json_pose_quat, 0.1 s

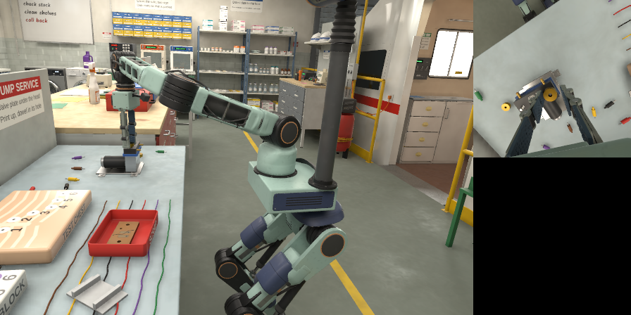R 529 -214 129, -1 0 -100, 33 94 -1, 40. Base. Camera 397 1007 455, -21 -93 -31, -98 21 5
{"arm": {"position": [0.529, -0.214, 0.129], "rotation": [0.003, -0.166, -0.986, 0.002], "gripper": 0.040}, "base": [0.000, 0.000, 0.000]}

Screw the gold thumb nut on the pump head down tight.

{"arm": {"position": [0.528, -0.214, 0.129], "rotation": [0.003, -0.159, -0.987, 0.002]}}
